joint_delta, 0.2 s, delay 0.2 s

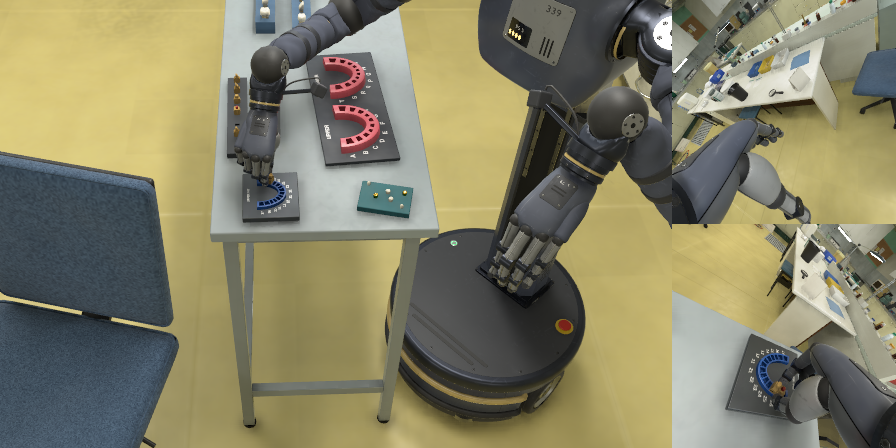R joints 15 42 -14 102 56 -66 -17, 526 -280 37, 2 2 -100, 82 58 3, 3, tips 15 33 124, 16 59 125, 7 44 69, -10 42 61, -21 40 55. L joints 60 48 -24 112 56 -108 34, 534 298 334, 0 0 -100, -100 0 0, 96, tips 15 12 123, 21 -106 124, 4 -106 125, -13 -107 122, -28 -104 102. Torso joints 747. Base. Camera 1223 611 1178, -47 -46 -75, -73 69 3

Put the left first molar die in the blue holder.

R500500500500500500500502t500498500i500501500m500500499r500500500l501500499 B500500500
